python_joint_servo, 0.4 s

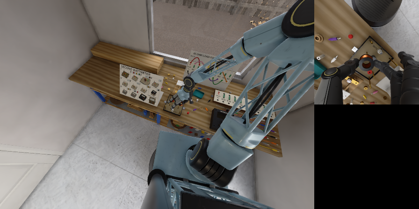R joints 24 36 41 134 -48 27 -61, 497 102 887, -3 4 -100, -46 89 5, 36, tips 0 -31 175, 30 96 176, 0 28 178, -30 105 172. Torso joints 530. Base. Camera 4 217 1664, 48 10 -87, 20 -98 0
arm.servo_j([0.426, 0.620, 0.720, 2.342, -0.840, 0.471, -1.062])
arm.gripper.move(0.036)
arm.move_thumb(0.000, -0.031, 0.175)
arm.move_index(0.030, 0.096, 0.176)
arm.move_middle(0.000, 0.028, 0.178)
arm.move_ring(-0.030, 0.105, 0.172)
torso.move(0.530)
base.move(0.000, 0.000, 0.000)

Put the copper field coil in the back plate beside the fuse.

arm.servo_j([0.252, 0.722, 0.632, 2.299, -1.007, 0.412, -0.739])
arm.gripper.move(0.021)
arm.move_thumb(0.000, -0.023, 0.173)
arm.move_middle(0.000, 0.015, 0.174)
arm.move_ring(-0.030, 0.108, 0.170)
